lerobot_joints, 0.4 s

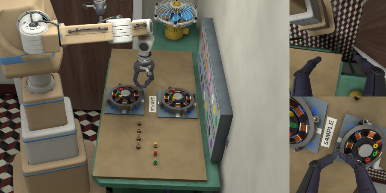R joints 90 4 -120 63 -62 14 -26, 453 -146 913, -2 1 -100, -100 3 2, 1, tips 0 -8 146, 0 9 146. L joints 104 39 -117 117 -69 1 69, 342 272 986, 0 0 -100, 12 99 0, 89, tips 0 53 146, 0 -52 147. Torso joints 604. Base. Camera 61 -1450 2049, 22 72 -66, 96 -27 3
{"right_j1.pos": 90.0, "right_j2.pos": 3.9, "right_j3.pos": -120.3, "right_j4.pos": 62.7, "right_j5.pos": -62.1, "right_j6.pos": 14.1, "right_j7.pos": -26.1, "right_grip.pos": 1, "right_thumb_x.pos": 0.0, "right_thumb_y.pos": -8.2, "right_thumb_z.pos": 146.1, "right_index_x.pos": 0.0, "right_index_y.pos": 9.3, "right_index_z.pos": 146.4, "left_j1.pos": 104.4, "left_j2.pos": 38.9, "left_j3.pos": -117.0, "left_j4.pos": 117.0, "left_j5.pos": -68.9, "left_j6.pos": 1.5, "left_j7.pos": 69.0, "left_grip.pos": 71, "left_thumb_x.pos": 0.0, "left_thumb_y.pos": 53.2, "left_thumb_z.pos": 146.4, "left_index_x.pos": 0.0, "left_index_y.pos": -52.4, "left_index_z.pos": 146.9, "t1.pos": 603.8, "forward.pos": 0.0, "left.pos": 0.0, "turn_left.pos": 0.0}

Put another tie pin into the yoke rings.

{"right_j1.pos": 87.5, "right_j2.pos": 2.7, "right_j3.pos": -121.3, "right_j4.pos": 60.0, "right_j5.pos": -60.5, "right_j6.pos": 13.6, "right_j7.pos": -26.9, "right_grip.pos": 0, "right_thumb_x.pos": 0.0, "right_thumb_y.pos": -2.5, "right_thumb_z.pos": 143.0, "right_index_x.pos": 0.0, "right_index_y.pos": 1.4, "right_index_z.pos": 143.3, "left_j1.pos": 104.4, "left_j2.pos": 38.9, "left_j3.pos": -117.0, "left_j4.pos": 117.0, "left_j5.pos": -68.9, "left_j6.pos": 1.5, "left_j7.pos": 69.0, "left_grip.pos": 70, "left_thumb_x.pos": 0.0, "left_thumb_y.pos": 54.2, "left_thumb_z.pos": 146.2, "left_index_x.pos": 0.0, "left_index_y.pos": -52.1, "left_index_z.pos": 147.0, "t1.pos": 603.8, "forward.pos": 0.0, "left.pos": 0.0, "turn_left.pos": 0.0}
